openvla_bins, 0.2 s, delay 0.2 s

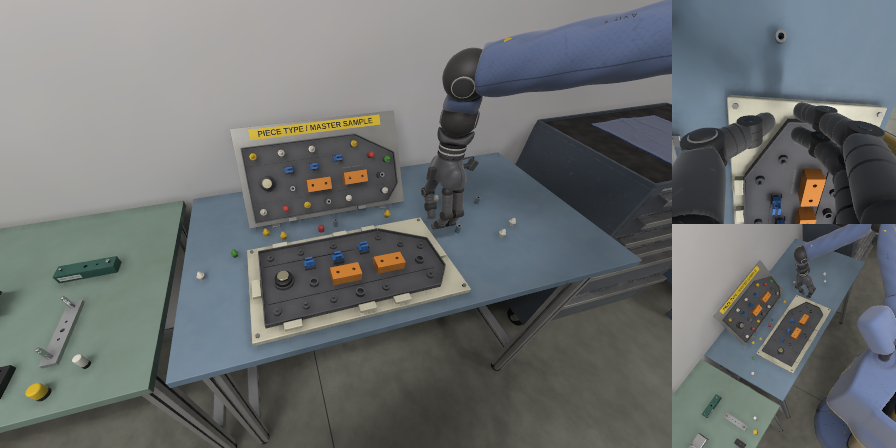R 271 -19 785, 2 79 61, 29 58 -76, 19, tips 0 -21 176, 15 20 178, -15 20 178. Head -2 43. Camera 595, 0 -73 -68

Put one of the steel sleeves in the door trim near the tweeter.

153 126 138 128 128 130 31 128 128 128 128 128 128 128 128 128 128 128
